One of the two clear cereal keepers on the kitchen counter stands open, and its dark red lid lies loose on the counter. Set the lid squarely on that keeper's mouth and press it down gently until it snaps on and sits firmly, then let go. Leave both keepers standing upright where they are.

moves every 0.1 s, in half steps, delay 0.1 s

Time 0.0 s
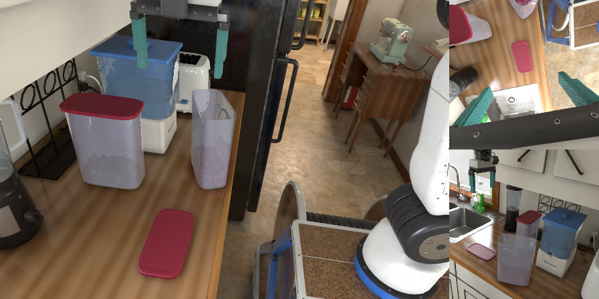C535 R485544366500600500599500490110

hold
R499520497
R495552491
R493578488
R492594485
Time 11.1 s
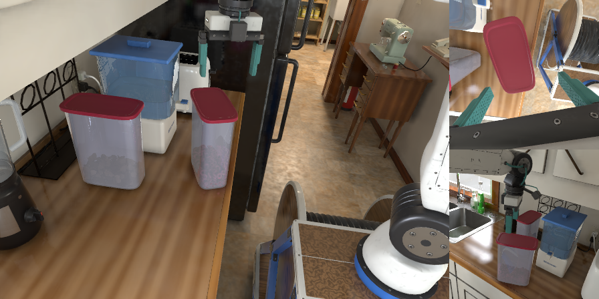C535 R506563417500600500596500529110

hold
hold
hold
hold
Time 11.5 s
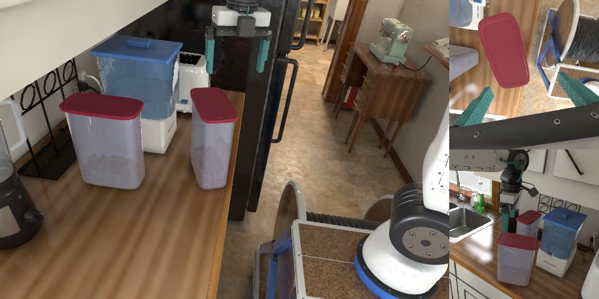C535 R509561415500600500596500529110

hold
hold
hold
hold
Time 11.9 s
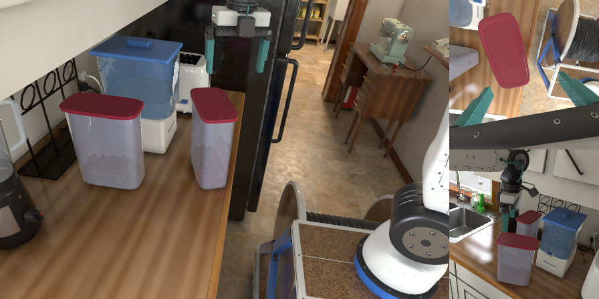C535 R509561415500600500596500529110

hold
hold
hold
hold
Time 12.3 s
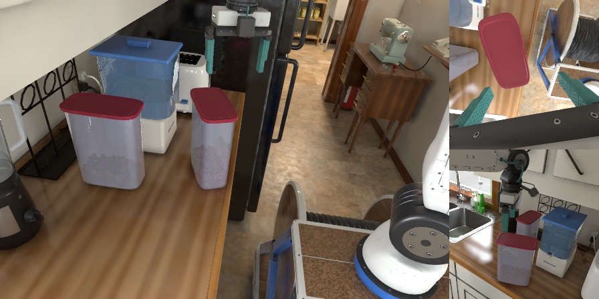C535 R509561415500600500596500529110

done
